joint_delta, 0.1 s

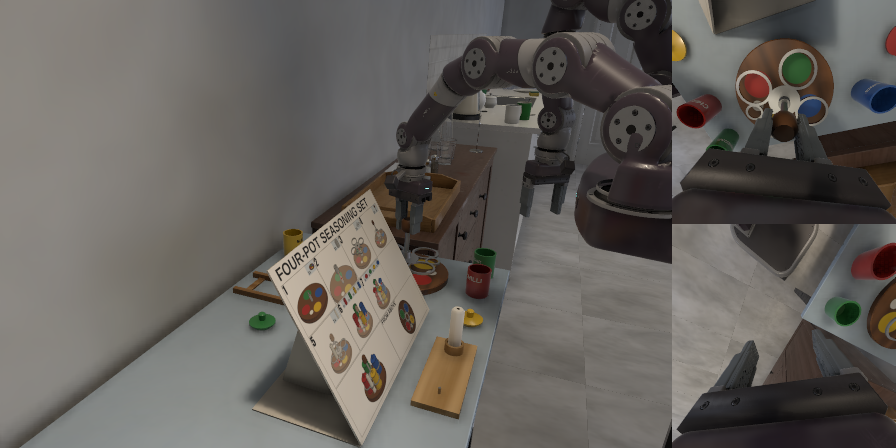R joints 17 20 37 130 1 -8 25, 257 -251 172, 0 0 -100, 68 73 0, 76. L joints -28 64 16 56 0 45 -78, 519 -51 136, -1 0 -100, 96 -27 -1, 33. Torso joints 842. Base. Camera 60 983 582, 51 -78 -37, -84 -55 1

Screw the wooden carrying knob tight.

R500500500499500501500500 L501501500497503500218497 B500500500
